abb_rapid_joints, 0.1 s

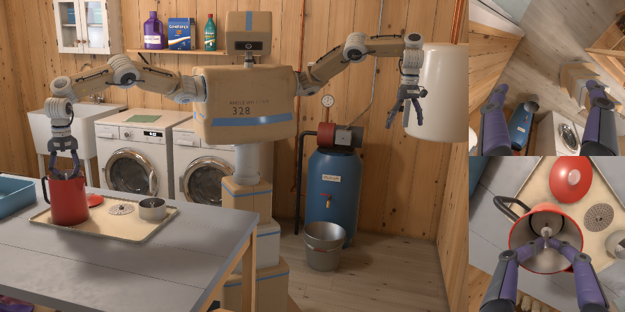R joints 129 51 114 54 54 49 64, 235 -740 154, 0 0 -100, 0 100 0, 4, tips 0 -11 146, 0 9 146. L joints 129 9 125 54 84 54 -53, 448 451 296, 0 0 -100, 0 -100 0, 126, tips 0 75 146, 0 -74 147. Torso joints 586. Camera 1674 -678 649, -89 33 -30, 35 94 1
T_ROB_R: MoveAbsJ [128.7,50.7,113.8,53.9,53.7,49.5,63.7], vmax, fine, tool0;
T_ROB_R: g_MoveTo 3.7;
T_ROB_R: Set_thumb [0.0,-11.0,145.5];
T_ROB_R: Set_index [0.0,9.3,145.7];
T_ROB_L: MoveAbsJ [129.1,8.9,124.6,53.9,84.1,53.7,-53.2], vmax, fine, tool0;
T_ROB_L: g_MoveTo 126.1;
T_ROB_L: Set_thumb [0.0,74.5,146.0];
T_ROB_L: Set_index [0.0,-74.1,146.5];
Set_torso [585.8];

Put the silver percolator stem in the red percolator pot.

T_ROB_R: MoveAbsJ [126.8,50.9,114.6,54.5,53.2,47.5,63.2], vmax, fine, tool0;
T_ROB_R: g_MoveTo 0.0;
T_ROB_R: Set_thumb [0.0,-0.9,141.6];
T_ROB_R: Set_index [0.0,-4.8,139.4];
